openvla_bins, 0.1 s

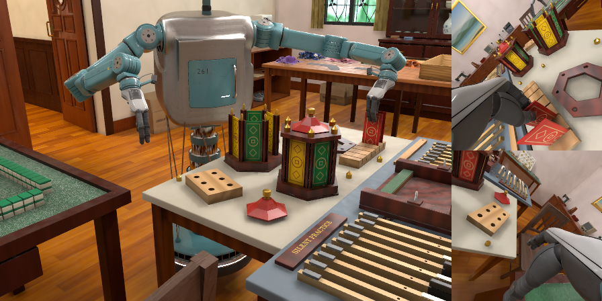R -258 -52 1297, 1 94 34, 35 32 -88, 96, tips 15 -12 123, 21 106 124, 4 106 125. L 529 -119 1517, 1 94 34, 63 -27 73, 0, tips 15 -38 125, 21 -53 126, 4 -54 126. Base. Camera 544, -1 -94 -34

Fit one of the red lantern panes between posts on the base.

128 128 128 128 128 128 255 128 128 128 128 128 128 128 128 128 128 128 128 128 128 128 0 128 128 128 128 128 128 128 128 128 128 128 128
